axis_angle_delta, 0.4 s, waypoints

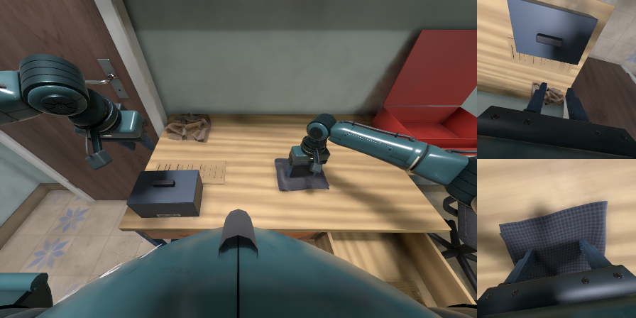R 478 -229 796, 0 0 -100, -6 100 0, 85. L 418 250 996, 40 0 -92, 0 100 0, 38. Base. Head 0 49. Camera 107 0 1296, 66 0 -75, 0 -100 0

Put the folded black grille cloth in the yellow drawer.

right position: -1.0 -1.5 0.0; rotation: -0.05 0.20 -0.98 0.2
left position: 0.1 0.0 0.0; rotation: 0.08 0.09 0.99 0.2
base: 0.0 0.0 0.0
head: 0.7 -0.6
